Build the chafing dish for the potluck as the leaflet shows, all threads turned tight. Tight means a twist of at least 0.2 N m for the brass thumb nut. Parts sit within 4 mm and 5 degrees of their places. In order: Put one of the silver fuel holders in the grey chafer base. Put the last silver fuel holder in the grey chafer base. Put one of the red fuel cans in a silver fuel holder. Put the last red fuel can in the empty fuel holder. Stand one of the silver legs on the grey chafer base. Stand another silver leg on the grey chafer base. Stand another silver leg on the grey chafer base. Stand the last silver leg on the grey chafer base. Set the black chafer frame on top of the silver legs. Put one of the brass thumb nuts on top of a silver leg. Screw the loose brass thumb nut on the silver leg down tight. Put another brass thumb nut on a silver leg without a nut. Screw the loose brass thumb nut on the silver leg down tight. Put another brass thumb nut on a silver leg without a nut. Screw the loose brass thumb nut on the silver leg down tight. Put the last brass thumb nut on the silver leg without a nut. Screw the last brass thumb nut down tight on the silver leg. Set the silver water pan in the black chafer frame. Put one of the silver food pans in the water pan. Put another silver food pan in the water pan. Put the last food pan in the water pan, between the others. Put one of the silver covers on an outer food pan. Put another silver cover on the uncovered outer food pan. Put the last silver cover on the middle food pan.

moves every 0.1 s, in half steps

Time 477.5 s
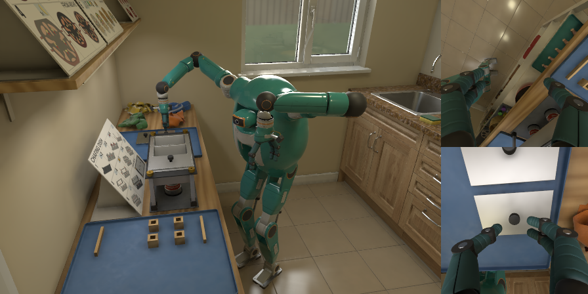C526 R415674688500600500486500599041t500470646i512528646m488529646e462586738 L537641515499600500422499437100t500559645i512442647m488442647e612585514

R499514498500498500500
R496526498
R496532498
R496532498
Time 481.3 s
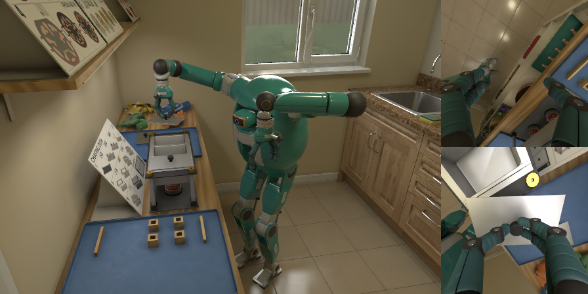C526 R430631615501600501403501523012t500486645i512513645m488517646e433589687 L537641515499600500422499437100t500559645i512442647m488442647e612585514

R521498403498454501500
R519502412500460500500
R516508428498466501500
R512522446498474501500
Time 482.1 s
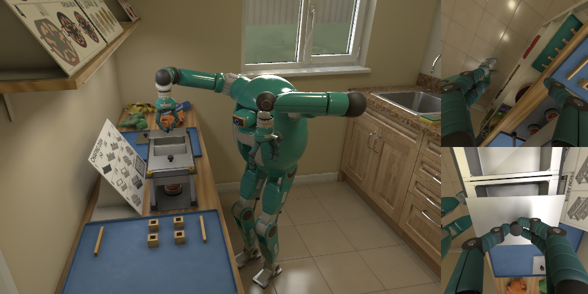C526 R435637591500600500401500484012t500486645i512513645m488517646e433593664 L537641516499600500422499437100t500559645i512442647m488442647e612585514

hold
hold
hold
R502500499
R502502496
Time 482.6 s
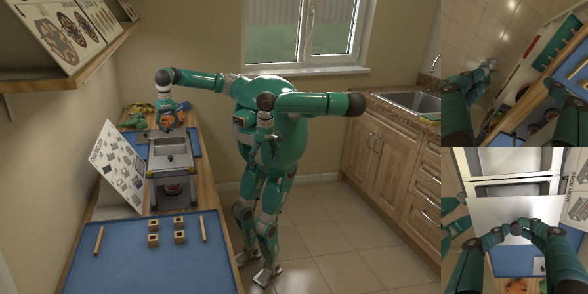C526 R436638591501600500401501484012t500486645i512513645m488517646e433593664 L537641515499600500422499437100t500559645i512442647m488442647e612585514

R504504492500498503500
R504504492
R505502491
R504504489
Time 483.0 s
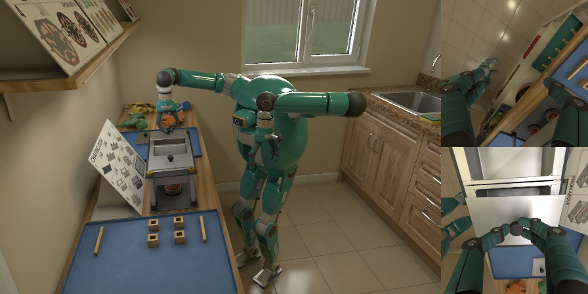C526 R436639589499600500401499484012t500486645i512513645m488517646e433594663 L537641515499600500422499437100t500559645i512442647m488442647e612585514

R504504489
R505504491501498502500
R504504492
R502504490
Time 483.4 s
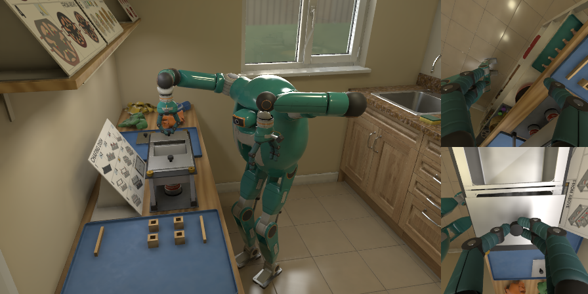C526 R437640587499600500402499483012t500486645i512513645m488517646e433594660 L537641515499600500422499437100t500559645i512442647m488442647e612585514

R504504489498500501500
R505504491498498501500
R504504492
R502504496
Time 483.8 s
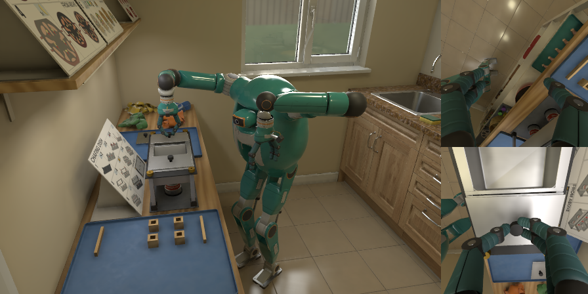C526 R438641584498600500402498482012t500486645i512513645m488517646e434594658 L537641515499600500422499437100t500559645i512442647m488442647e612585514

R500506497t500514494m500485494
R500508500
R500508500
R500506500
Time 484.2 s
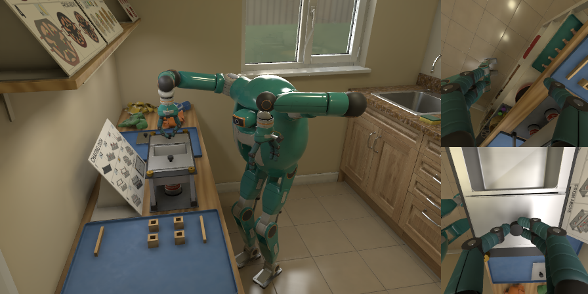C526 R438642584498600500402498482012t500485645i512513645m488517646e434595658 L537641515499600500422499437100t500559645i512442647m488442647e612585514

R500504500
R500504500
R500504500
R500504500
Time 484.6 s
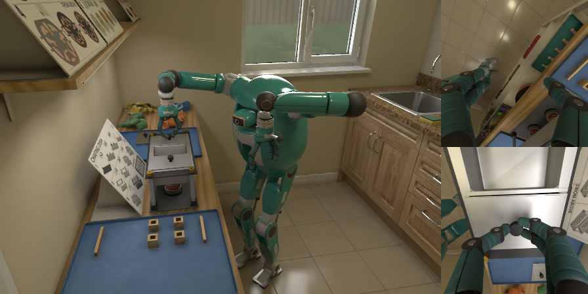C526 R438643584498600500402498482012t500486645i512513645m488517646e434596658 L537641515499600500422499437100t500559645i512442647m488442647e612585514

hold
R500500500
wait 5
Rt500511496i500494498m500487496
Rt500504498i500498499m500495498
Rt500499500i500501500m500501500
Rt500498500i500502500m500502500
Rt500497500i500503500m500503500
R500500500t500496500i500504500m500504500
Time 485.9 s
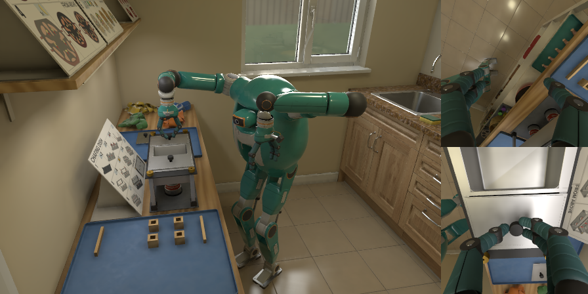C526 R438643584498600500402498482018t500483645i512516645m488520647e434596658 L537641515499600500422499437100t500559645i512442647m488442647e612585514

Rt500487500i500513501m500512500
Rm500509500
Ri500510501m500506500
hold
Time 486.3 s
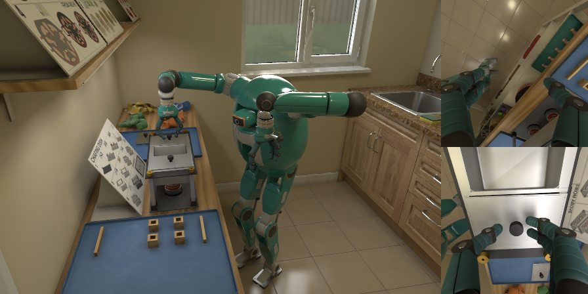C526 R438643584498600500402498482040t500471645i512527646m488529647e434596658 L537641515499600500422499437100t500559645i512442647m488442647e612585514

hold
hold
R500496500
R500484500
R500468500
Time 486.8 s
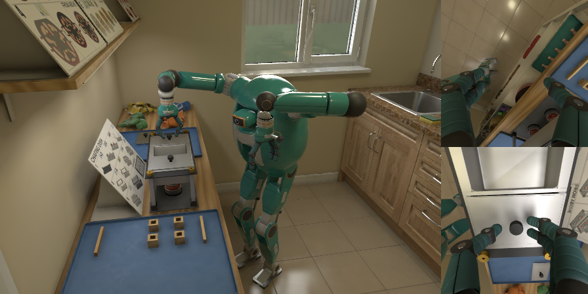C526 R438642584498600500402498482041t500470645i512528646m488529647e434595658 L537641515499600500422499437100t500559645i512442647m488442647e612585514

R495452509501504502500
R489440522501510502500
R474452550500524500500
R458476578499536498500
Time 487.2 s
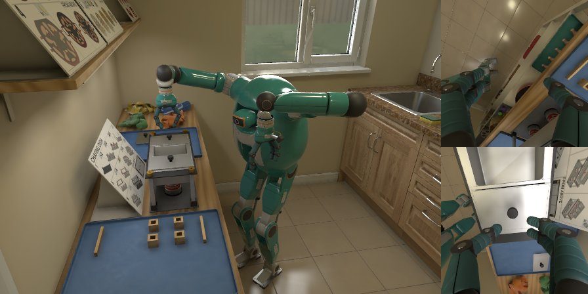C526 R435631590497600500400497491041t500470645i512528646m488529647e434590663 L537641515499600500422499437100t500559645i512442647m488442647e612585514

R450492593500542497500
R450498593502544499500
R451504592502544499500
R450508590500542500500
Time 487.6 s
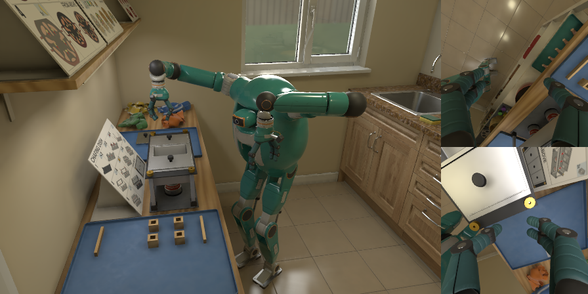C526 R424630610499600501403498524041t500470645i512528646m488529647e432590682 L537641515499600500422499437100t500559645i512442647m488442647e612585514

R448514592500542500500
R450522590502542499500e515500581
R451532589502542499500
R453538588500542500500
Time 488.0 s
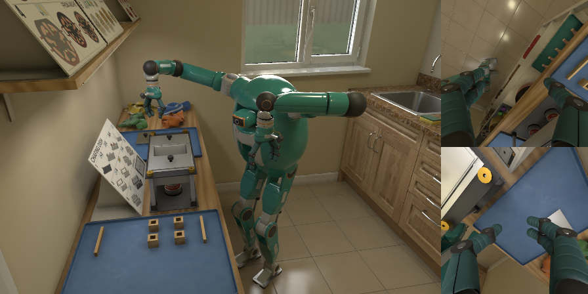C526 R413635630499600501415499553041t500470645i512528646m488529647e435591699 L537641516499600500422499437100t500559645i512442647m488442647e612585514

R453544585500540500500
R455546584500538500500
R455550581500538500500
R457554580500538500500
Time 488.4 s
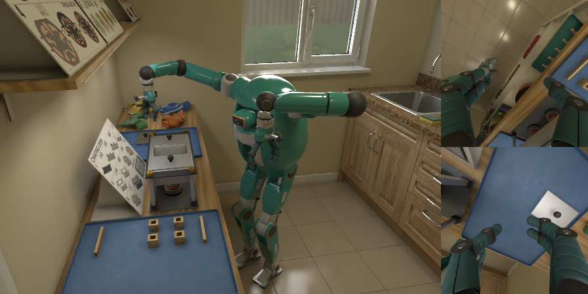C526 R403645648500600501435499576041t500470645i512528646m488529647e440593713 L537641516499600500422499437100t500559645i512442647m488442647e612585514

R457560577500536500500
R458560575500536500500
R460560574500536500500
R460562571500534500500
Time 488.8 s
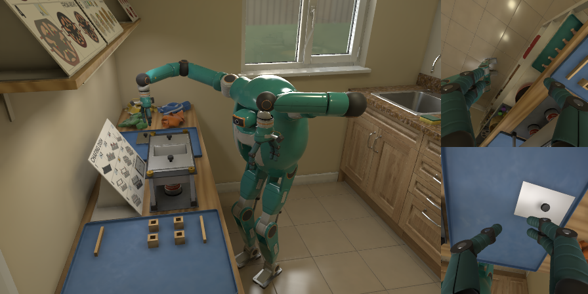C526 R394658665501600501458500591041t500470645i512528646m488529647e443595720 L537641515499600500422499437100t500559645i512442647m488442647e612585514

R465558565500530500500
R469550557501526502500
R472542548501522502500
R479536541498518501500
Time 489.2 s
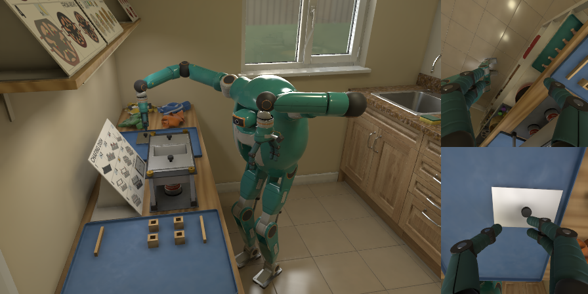C526 R387670677501600501477499597041t500470645i512528646m488529647e444597723 L537641515499600500422499437100t500559645i512442647m488442647e612585514

R484528531498514501500
R488520523501512502500
R493512511
R497504503500502500500
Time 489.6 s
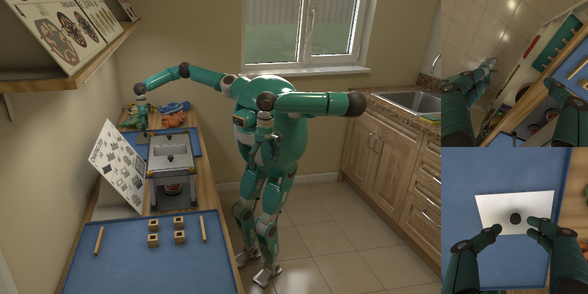C526 R384674683500600501485499599041t500470645i512528646m488529647e444599723 L537641516499600500422499437100t500559645i512442647m488442647e612585514

hold
hold
R498514501
R497526500500498500500e495504494
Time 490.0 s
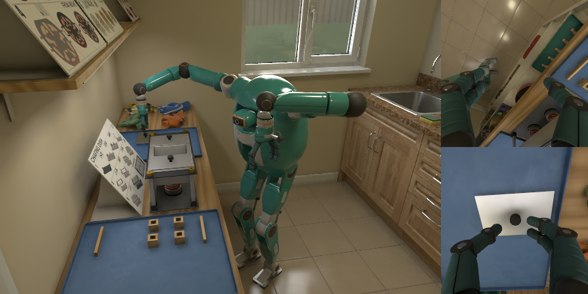C526 R384675683500600500486500599041t500470645i512528646m488529647e444599723 L537641515499600500422499437100t500559645i512442647m488442647e612585514

R497532500e494506492
R497530500e495506494
R501528502
R500518500
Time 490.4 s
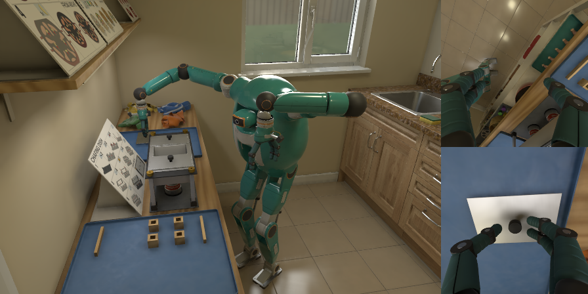C526 R384682683500600500485500599041t500470645i512528646m488529647e443600722 L537641515499600500422499437100t500559645i512442647m488442647e612585514

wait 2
R500500500
hold
R500500500
hold
Rt500507501i500492500m500491500
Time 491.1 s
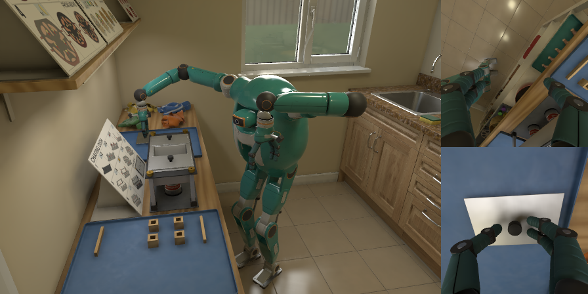C526 R384683683500600501485500599041t500470645i512528646m488529647e443601722 L537641515499600500422499437100t500559645i512442647m488442647e612585514

Rt500511501i500488500m500488500
Rt500511500i500488500m500488500
Rt500506500i500496500m500496500
Rt500506498i500496499m500495499
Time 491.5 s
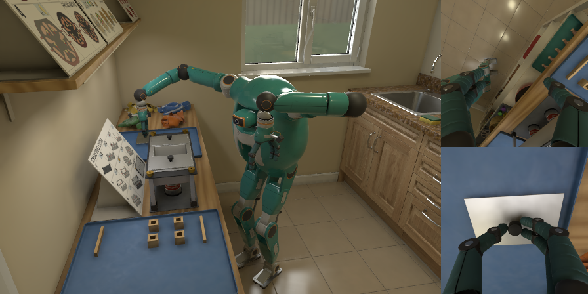C526 R384683683500600501485500599020t500481646i512518647m488518647e443601722 L537641515499600500422499437100t500559645i512442647m488442647e612585514

Rt500503500i500497500m500496500
Rt500504499i500497499m500497499
Rt500509497i500493498m500493498
Rt500515493i500490496m500488495
Rt500516493i500490496m500487495
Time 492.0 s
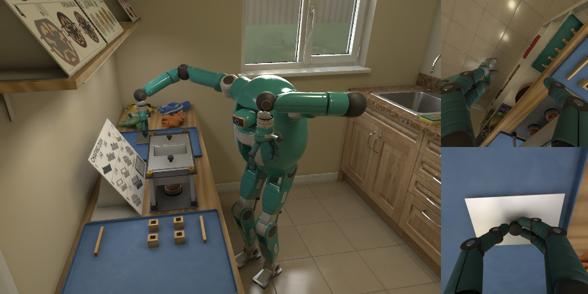C526 R384683683500600501485500599014t500484645i512514646m488516647e443601722 L537641515499600500422499437100t500559645i512442647m488442647e612585514

R500490500t500513494i500492497
R500474500t500510496i500494498m500490496
R504456492500498500500
R511440478500492500500
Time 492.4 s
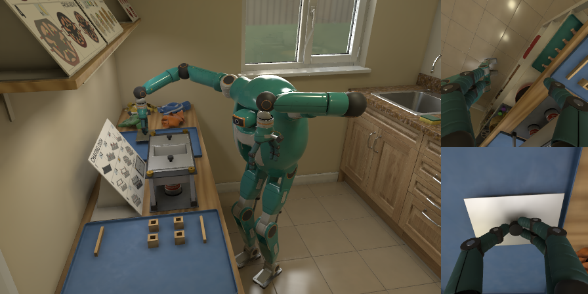C526 R384678682500600501484499599013t500484644i512514645m488516646e444599722 L537641516499600500422499437100t500559645i512442647m488442647e612585514

R518432459500484500500t500512496i500492498m500488496
R529432440500478500500t500513495i500491497m500487495
R534434428500472500500t500515494i500490497m500486495
R537434423500470500500i500490496
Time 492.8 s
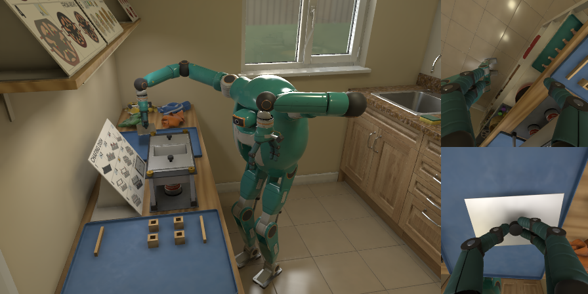C526 R390663670500600500469499595013t500484645i512513646m488516646e444596721 L537641515499600500422499437100t500559645i512442647m488442647e612585514

R537436423500470500500
R537438423502470499500m500485494
R537438423502470499500
R536438421499470498500
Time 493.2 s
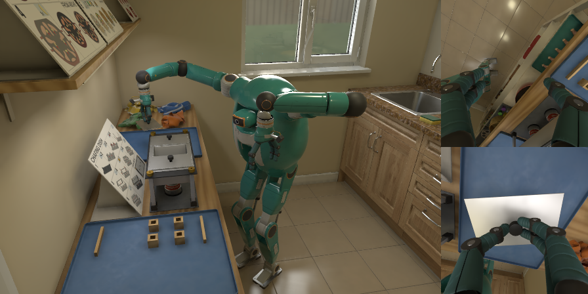C526 R398650653500600501448499585013t500484645i512513646m488516646e440594715 L537641515499600500422499437100t500559645i512442647m488442647e612585514

R538440420499470498500e481486451
R539444419500470500500
R541448417500468500500
R541456415500466500500
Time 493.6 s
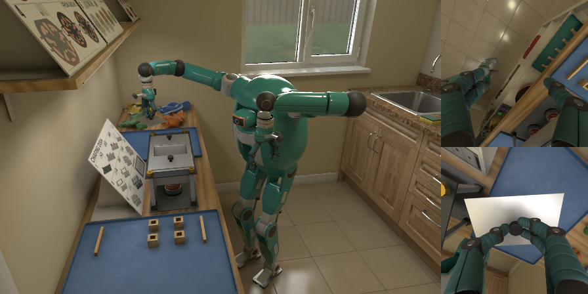C526 R406637636499600501430499571013t500484645i512513646m488516646e436591703 L537641516499600500422499437100t500559645i512442647m488442647e612585514

R541460412500466500500
R543464408500466500500
R545470406499466498500
R545478406499464498500
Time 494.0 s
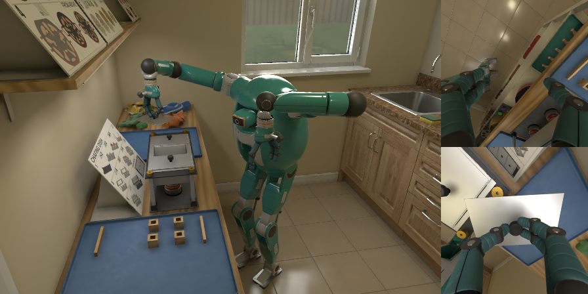C526 R416630616500600500414499550013t500484645i512513646m488516646e433590686 L537641515499600500422499437100t500559645i512442647m488442647e612585514

R545486406500464500500e500488415
R545492406500464500500
R546498405500464500500
R545506404500464500500
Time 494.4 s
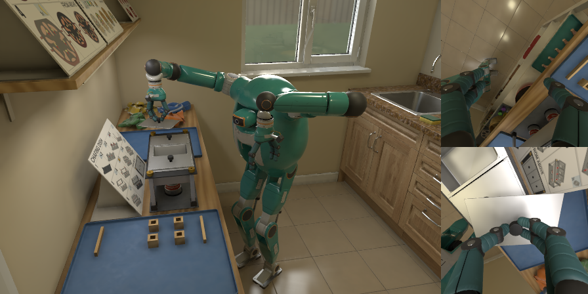C526 R426628595500600501403500525013t500484645i512513646m488516646e434589666 L537641516499600500422499437100t500559645i512442647m488442647e612585514

R544508405498464501500
R543510408498464501500
R543510413498466501500
R539508421500470500500
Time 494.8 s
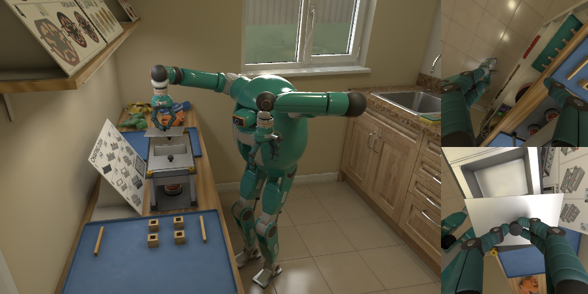C526 R435630575499600501400499498013t500484645i512513646m488516646e439589647 L537641515499600500422499437100t500559645i512442647m488442647e612585514

R530516436500476500500
R522526454498482501500
R513532471497490500500
R505530488
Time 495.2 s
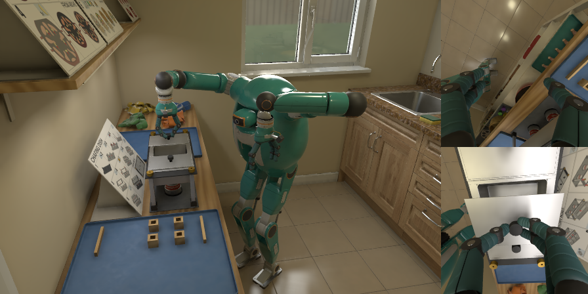C526 R441635564500600501401500484013t500484645i512513646m488516646e443592637 L537641515499600500422499437100t500559645i512442647m488442647e612585514

R502522496500498500500
hold
R500502500
hold
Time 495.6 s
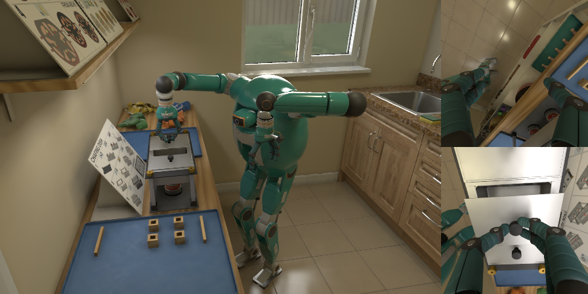C526 R441638564500600501401500483013t500484645i512513646m488516646e443593637 L537641515499600500422499437100t500559645i512442647m488442647e612585514

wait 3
R501498502
hold
hold
R500500500
hold
hold
R500500497
R502502493
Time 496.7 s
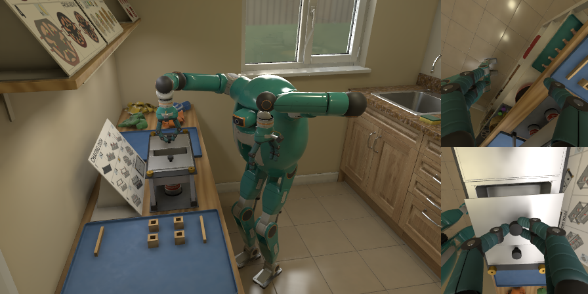C526 R441638564500600501401500483013t500484645i512513646m488516646e443593637 L537641515499600500422499437100t500559645i512442647m488442647e612585514

R502504490498500501500
R502504490
R502504490
R502502490
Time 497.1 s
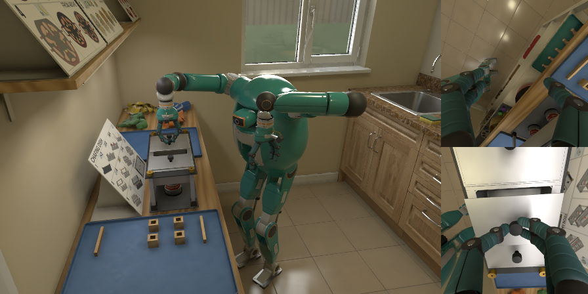C526 R441639561499600500401499483013t500484645i512513646m488516646e444594635 L537641515499600500422499437100t500559645i512442647m488442647e612585514

R502502490
R502504490500500503500
R502504490
R504502492
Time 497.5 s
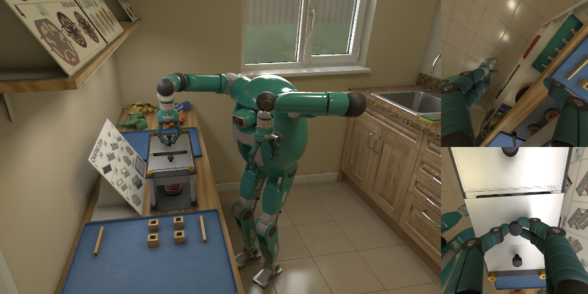C526 R442640559498600500401498483013t500484645i512513646m488516646e445594633 L537641515499600500422499437100t500559645i512442647m488442647e612585514

R504502492
R501504492
R501506494
R502506499
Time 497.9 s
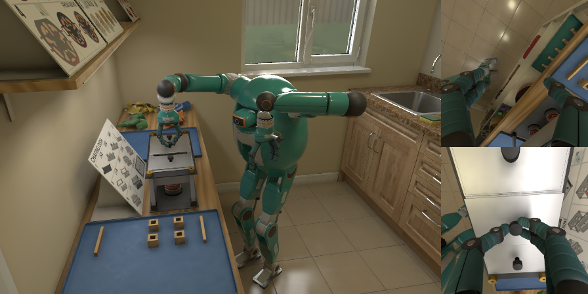C526 R442641558498600500401498483013t500484645i512513646m488516646e446595632 L537641515499600500422499437100t500559645i512442647m488442647e612585514

R500508500
R500508500
R500506500
R500504500
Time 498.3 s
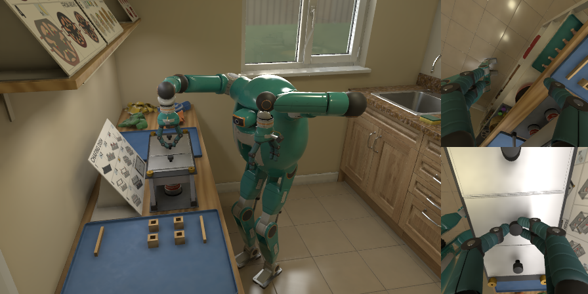C526 R442642558498600500401498483013t500484645i512513646m488516646e446595632 L537641515499600500422499437100t500559645i512442647m488442647e612585514

R500504500
R500504500
R500504500
hold
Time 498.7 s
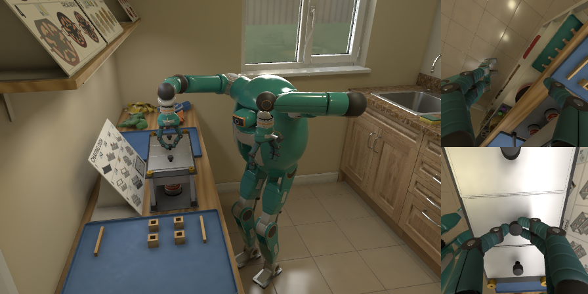C526 R442643558498600500401498483014t500484645i512513646m488516646e446596632 L537641515499600500422499437100t500559645i512442647m488442647e612585514

hold
R500502500t500508497i500495498m500492497
Rt500499500i500499500m500499500
Rt500498500i500502500m500502500
Rt500497500i500503500m500503500
Rt500497500i500504500m500504500
Rt500492500i500510500m500508500
Rt500484500i500518500m500515500
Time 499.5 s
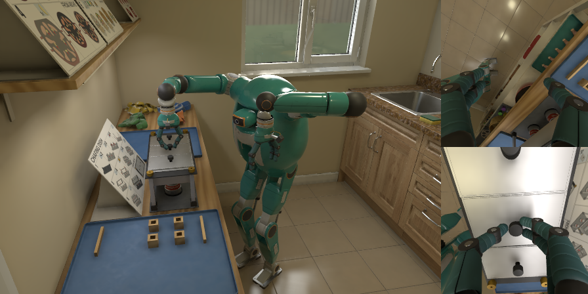C526 R442644558498600500401498483023t500479645i512518646m488521647e446596632 L537641515499600500422500437100t500559645i512442647m488442647e612585514

Rt500477501i500524501m500522500
Rt500476501i500525501m500523500
Rt500483500
hold
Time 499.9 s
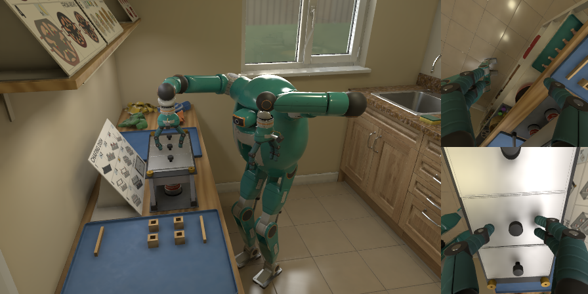C526 R442644558498600500401498483073t500454646i512544647m488544647e446596632 L537641515499600500422499437100t500559645i512442647m488442647e612585514

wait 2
Rm500501500
hold
R500498500
R500490500
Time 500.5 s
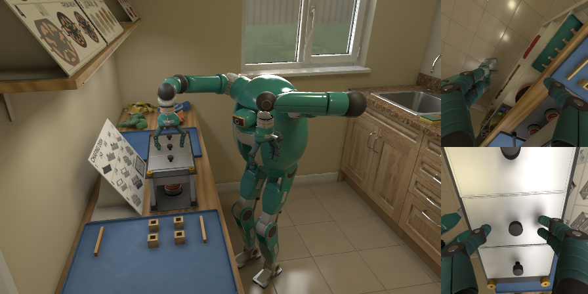C526 R442643558498600500401498483079t500451645i512547647m488548647e446596632 L537641515499600500422499437100t500559645i512442647m488442647e612585514

R500476500
R501458504
R503438513
R504432533
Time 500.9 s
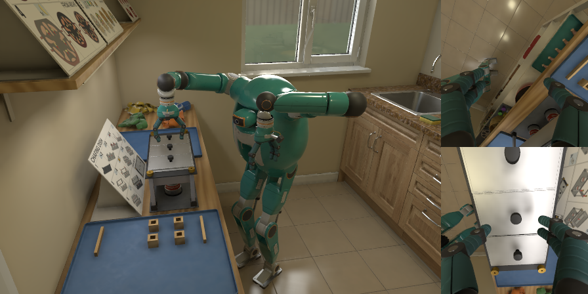C526 R443633560498600500401498483079t500451645i512547647m488548647e447591632 L537641515499600500422499437100t500559645i512442647m488442647e612585514

R505436563e476456559
R506450586e466454582
R506464596
R508478595
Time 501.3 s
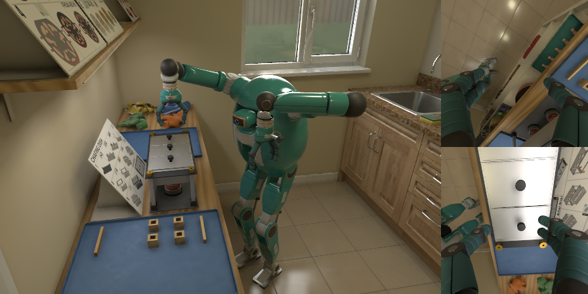C526 R444623578497600499401497483079t500451645i512547647m488548647e440583648 L537641516499600500422499437100t500559645i512442647m488442647e612585514

R509486586e480480583
R507494575e490474576
R506496565
R505502550
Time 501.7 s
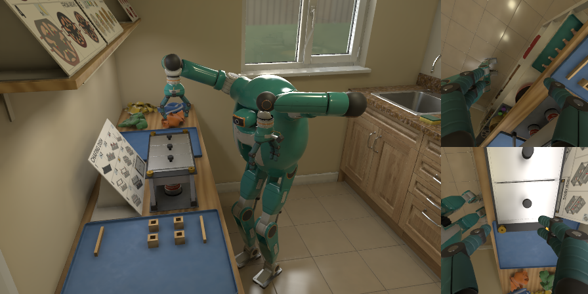C526 R445621594498600499401498483079t500451645i512547647m488548647e437579665 L537641516499600500422499437100t500559645i512442647m488442647e612585514

R502500537
R501500523
R500500510
hold
